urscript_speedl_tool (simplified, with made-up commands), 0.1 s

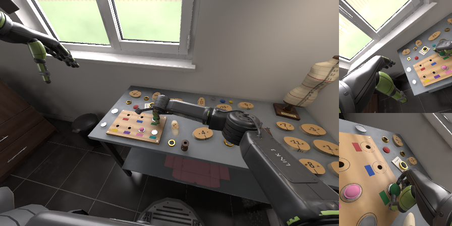R -79 507 461, -1 100 0, -32 0 95, 20, tips 17 22 107, 17 70 107, 6 45 63, -10 42 56, -22 42 51. L -361 169 370, 0 100 0, -13 0 -99, 96, tips 15 12 123, 21 -106 124, 4 -106 125, -13 -107 122, -28 -104 102. Base. Head 7 45. Camera 529, 0 70 71, 100 0 0

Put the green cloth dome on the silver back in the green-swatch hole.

right: speedl(in_tool([0.000, 0.000, 0.000, 0.00, 0.00, 0.00]), a=5)
right: rq_move(242)
right: set_thumb([0.000, 0.000, 0.000])
right: set_index([0.000, 0.000, 0.000])
right: set_middle([0.000, 0.000, 0.000])
right: set_ring([0.000, 0.000, 0.000])
right: set_little([0.000, 0.000, 0.000])
left: speedl(in_tool([0.000, 0.000, 0.000, 0.00, 0.00, 0.00]), a=5)
left: rq_move(0)
left: set_thumb([0.000, 0.000, 0.000])
left: set_index([0.000, 0.000, 0.000])
left: set_middle([0.000, 0.000, 0.000])
left: set_ring([0.000, 0.000, 0.000])
left: set_little([0.000, 0.000, 0.000])
set_base([0.000, 0.000, 0.00])
set_head([0.00, 0.00])
